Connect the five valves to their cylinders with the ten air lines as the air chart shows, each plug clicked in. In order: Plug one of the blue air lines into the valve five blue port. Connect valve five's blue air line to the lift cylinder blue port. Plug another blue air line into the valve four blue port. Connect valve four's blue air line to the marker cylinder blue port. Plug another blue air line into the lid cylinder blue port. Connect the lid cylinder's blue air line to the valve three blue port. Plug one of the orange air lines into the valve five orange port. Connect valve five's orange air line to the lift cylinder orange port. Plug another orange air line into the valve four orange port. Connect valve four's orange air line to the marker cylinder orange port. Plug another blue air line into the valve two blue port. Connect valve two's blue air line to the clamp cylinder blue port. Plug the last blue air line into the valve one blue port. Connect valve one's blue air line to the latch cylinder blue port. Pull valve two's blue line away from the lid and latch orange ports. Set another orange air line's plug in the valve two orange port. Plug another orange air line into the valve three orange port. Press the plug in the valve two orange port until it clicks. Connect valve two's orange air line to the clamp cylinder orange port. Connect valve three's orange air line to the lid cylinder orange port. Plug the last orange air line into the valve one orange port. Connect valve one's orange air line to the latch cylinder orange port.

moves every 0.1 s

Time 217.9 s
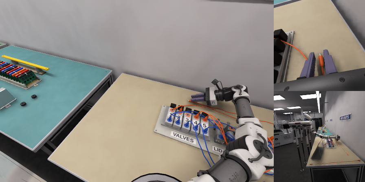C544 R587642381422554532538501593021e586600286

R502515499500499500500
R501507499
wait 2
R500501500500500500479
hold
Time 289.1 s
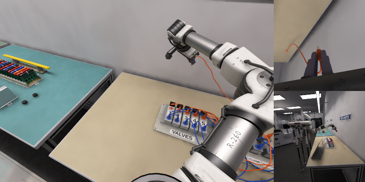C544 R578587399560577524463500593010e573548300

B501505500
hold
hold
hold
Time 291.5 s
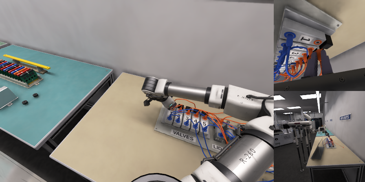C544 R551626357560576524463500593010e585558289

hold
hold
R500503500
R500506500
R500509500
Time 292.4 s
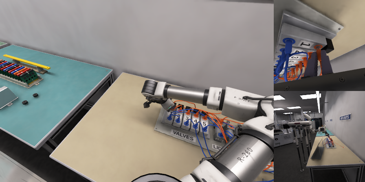C544 R551630358560576524463500593010e584560290

R500511499
R500511499
R501512500
hold
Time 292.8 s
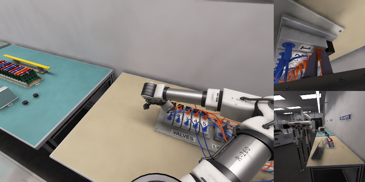C544 R551633358561575525463499593010e584562291

R501508499
hold
hold
R501507499
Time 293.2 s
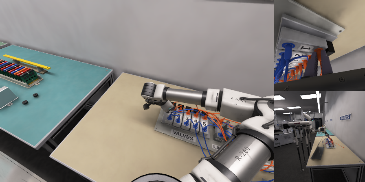C544 R551633358561575525463499593010e584562292

R500503499
R500499499
hold
R500498499
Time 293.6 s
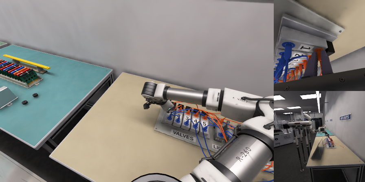C544 R551632357560576524463500593010e584561290

hold
hold
R500499499500500500511
R500500499
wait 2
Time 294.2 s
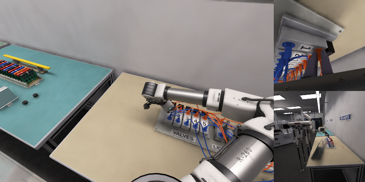C544 R551632357560576525462499593010e585561290

hold
R499498499
R495488498498500503500
R491475496497502506500e502493494
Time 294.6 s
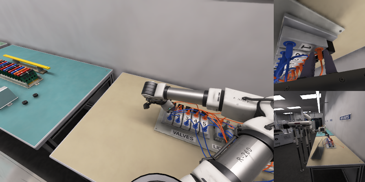C544 R550631357559577524463500593021e584560290

R491460495496510512500e499480492
R494451495495520516500e496471492
R501448497496530519500
R509452498498536520500
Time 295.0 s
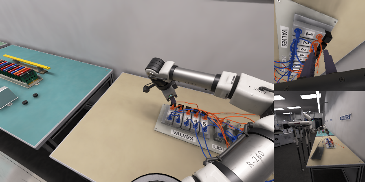C544 R548613355546589507486500599021e584552287

R519458500500539520500
R526463501503540520500
R532468502506541518500
R538472502507541516500
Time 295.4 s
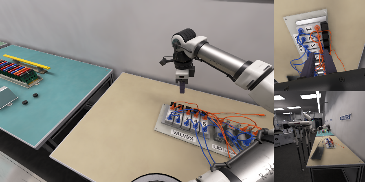C544 R557597355518598492540500592021e587551280

R543477503509541514500
R547481503511541512500
R551486502512541510500
R553490502513541508500
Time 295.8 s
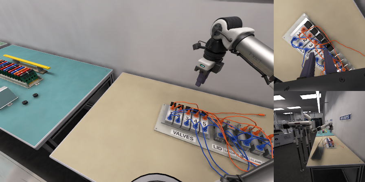C544 R575589356498600502584500555021e591552269

R556495502513542505500
R559499502513542503500
R561503501513542501500
R563507501513542499500e507515479
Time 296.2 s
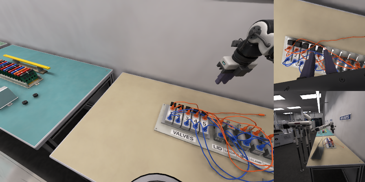C544 R599588357500598521600500499021e594554257

R563512500512542497500
R563516500511543496500
R563519500509543494500
R563521500508543493500
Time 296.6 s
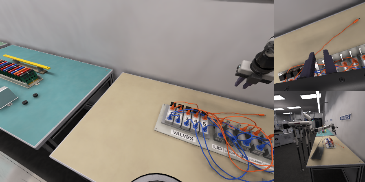C544 R624594357520593530582500443021e596559252

R561524499506543492500
R559527498505543492500
R555528498504543491500
R552529497503544491500
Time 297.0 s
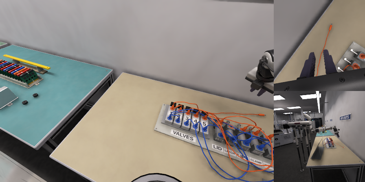C544 R648605356544588517535500406021e596561260

R546529496501543491500
R540528496500541491500
R529522496499532493500
R519516497499521497500
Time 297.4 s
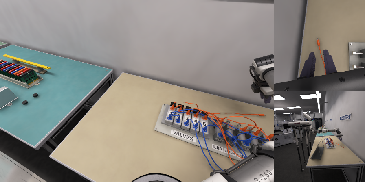C544 R664615354556582490481500402021e591567279

R509508498499510499500
R503503500
hold
hold
hold
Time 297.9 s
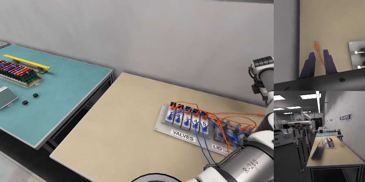C544 R667617353555582484472500404021e589569285

R510504501499498494500
R521510501497495488500
R526521500496492479500
R524530501495489474500
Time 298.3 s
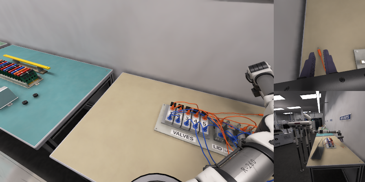C544 R674621353568572485478500402021e590571284

R520543501496490477500
R516551501497493484500
R511548501499496492500
R506538501
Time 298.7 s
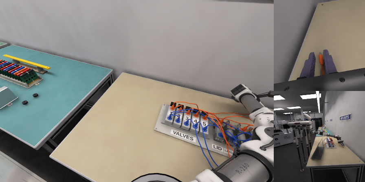C544 R680637354584553490488500401021e590582283

R503522500
R501511501
hold
R500501500
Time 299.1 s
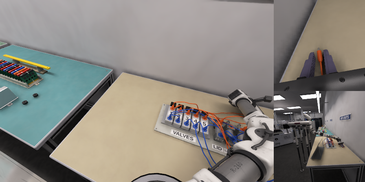C544 R681645354585553491489500401021e589587285

hold
hold
R500501500500500500479
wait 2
R500501500
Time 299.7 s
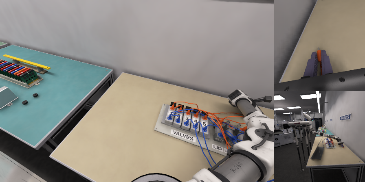C544 R681645354585552491489500401010e589587285

hold
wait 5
R500495500
R500484500
R500467500500500499500
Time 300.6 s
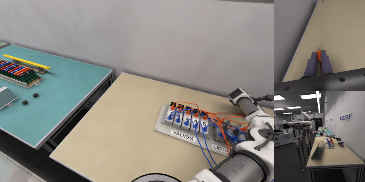C544 R681642354585552491489500401010e590585283

R498453501500500498500
R494444503
R488442505
R479446508500494502500
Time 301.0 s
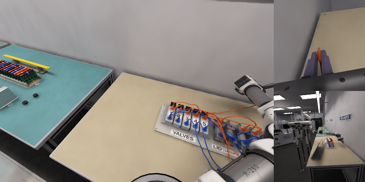C544 R678620355586551491490500401010e591573280

R469452510499484504500
R461462508499473507500
R454474506499466509500
R453484502497464511500
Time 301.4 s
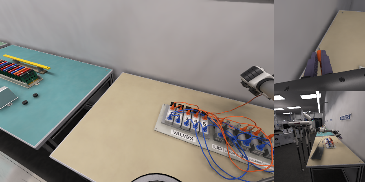C544 R662606358578559521527499404010e595559262

R453491500495463512500
R457495497494465512500
R461498493493468512500
R466499491491471512500
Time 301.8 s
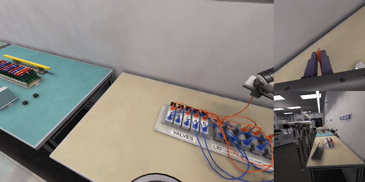C544 R645604356551573545567499426010e595554243

R468501489488473512500
R469502487485473512500
R469503483482472513500
R470504479478472513500
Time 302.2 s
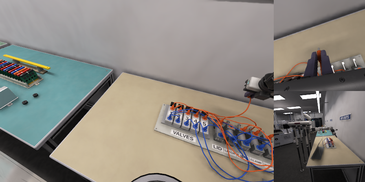C544 R632604350521589541590499456010e595554239

R471506476474474512500
R473509474470477510500
R476511471467482508500
R480516470464489507500
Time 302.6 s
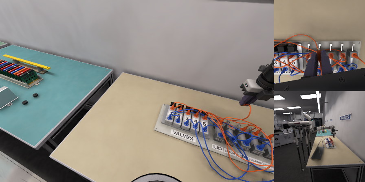C544 R622608339502600504599499484010e594551249

R485521471462495507500
R490528476463499506500
R494535482466500505500
R496536489473500503500e492519547
